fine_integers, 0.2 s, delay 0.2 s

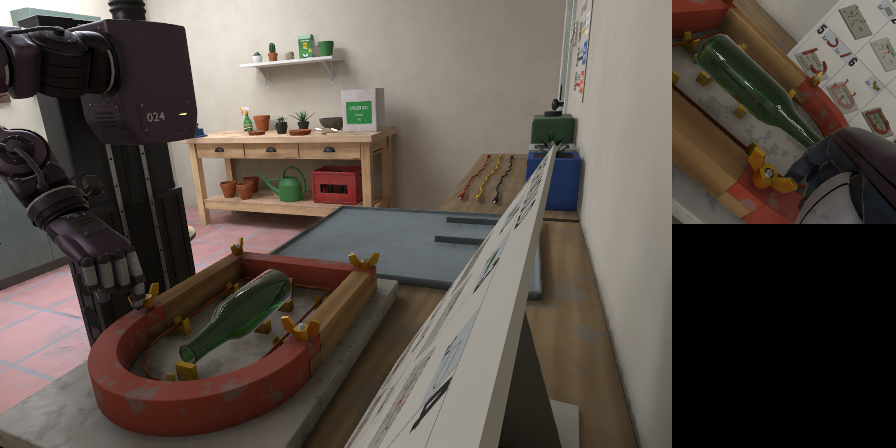R 373 -296 85, 0 0 -100, 99 17 0, 30, tips 13 11 104, 13 70 105, 5 36 62, -8 33 55, -18 33 50. Base. Camera 897 -550 321, -55 78 -29, 83 56 -6
37299,-29631,8547,-20219,-24033,-36,2971,1309,1078,10420,1280,6986,10532,499,3632,6241,-801,3319,5489,-1768,3251,4969,0,0,0

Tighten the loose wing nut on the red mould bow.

34549,-28408,8469,-20215,-24020,-7,2800,1316,1087,10422,1246,6627,10524,474,3636,6212,-802,3399,5547,-1722,3255,4900,-7,8,-1
